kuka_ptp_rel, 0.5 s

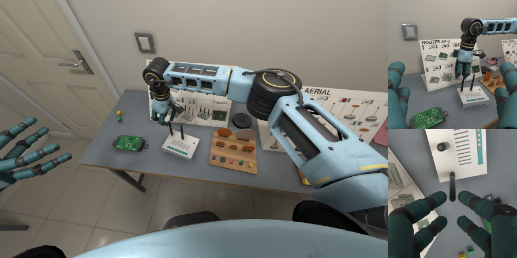R joints 87 3 -93 67 -93 82 106, 515 54 1000, 5 6 -100, -75 66 0, 13, tips 18 -14 131, 19 15 131, -19 14 131, -19 -15 131. L joints -27 16 59 140 -64 77 -134, 339 303 1181, 71 -70 -7, -70 -71 7, 112, tips 19 66 131, 19 -66 131, -19 -66 131, -19 66 131. Torso joints 767. Base. Camera 125 -9 1457, 57 -8 -81, -14 -99 0

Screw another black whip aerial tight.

R: PTP_REL {A1 -0.70, A2 0.24, A3 0.95, A4 0.31, A5 3.07, A6 2.61, A7 -60.40}
